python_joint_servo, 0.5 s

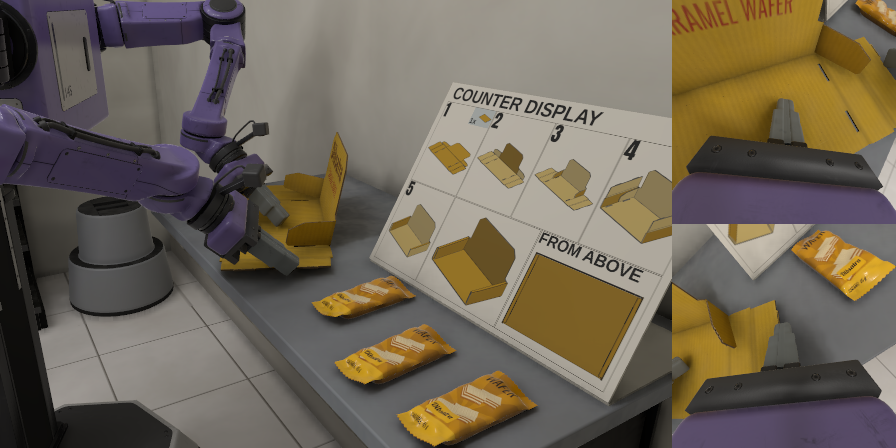R joints 86 85 60 134 1 48 80, 469 -279 27, 73 13 -67, -1 -98 -20, 0. L joints 95 16 56 116 4 64 85, 458 -65 21, 63 -40 -67, -54 -84 0, 0. Torso joints 711. Base. Camera 463 -1072 386, 9 93 -35, 100 -10 0
right.servo_j([1.505, 1.491, 1.053, 2.340, 0.012, 0.837, 1.389])
right.gripper.move(0.000)
left.servo_j([1.662, 0.283, 0.984, 2.023, 0.073, 1.121, 1.484])
left.gripper.move(0.000)
torso.move(0.711)
base.move(0.000, 0.000, 0.000)

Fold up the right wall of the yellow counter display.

right.servo_j([1.515, 1.539, 1.060, 2.327, 0.104, 0.570, 1.611])
left.servo_j([1.649, 0.278, 0.977, 2.001, 0.098, 1.100, 1.477])
torso.move(0.710)
